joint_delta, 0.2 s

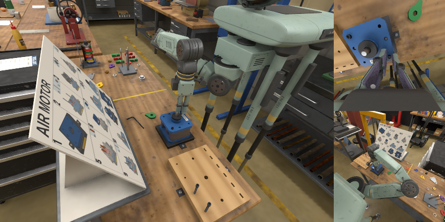R joints 63 105 -55 137 -54 101 -80, 483 52 81, 0 0 -100, -30 -95 0, 14. Torso joints 612. Base. Camera 812 504 524, -39 -66 -64, -89 46 7

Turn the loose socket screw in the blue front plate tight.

R501493503504499504218500 T501 B500500500
